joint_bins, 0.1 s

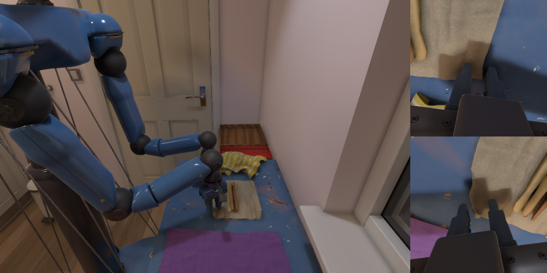R joints -27 13 94 0 -107 -97, 464 -22 860, 0 0 -100, 83 55 0, 29. L joints -10 2 104 0 -106 -79, 440 151 840, 0 0 -100, -100 -1 0, 22. Torso joints 708. Base. Camera 494 -612 1504, -7 87 -48, 100 6 -5

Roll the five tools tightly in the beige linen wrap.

128 127 126 128 130 127 79 128 128 127 128 129 128 60 128 128 128 128
